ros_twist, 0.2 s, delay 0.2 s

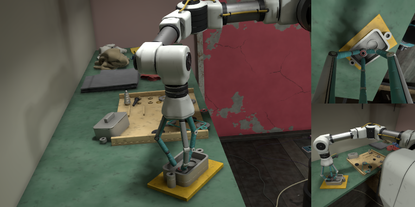R 478 180 58, 0 0 -100, -98 22 0, 26, tips 0 -19 199, 16 9 200, -17 10 199. Base. Camera 443 1108 608, 9 -93 -37, -99 -7 -8

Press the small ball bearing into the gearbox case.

twist: {linear: {x: 0.002, y: 0.000, z: -0.005}, angular: {x: 0.00, y: 0.00, z: 0.00}}
gripper: {position: 0.012}
thumb: {thumb_x: 0.000, thumb_y: 0.013, thumb_z: 0.000}
index: {index_x: -0.015, index_y: -0.009, index_z: 0.000}
middle: {middle_x: 0.012, middle_y: -0.006, middle_z: 0.000}
cmd_vel: {linear: {x: 0.000, y: 0.000}, angular: {z: 0.00}}
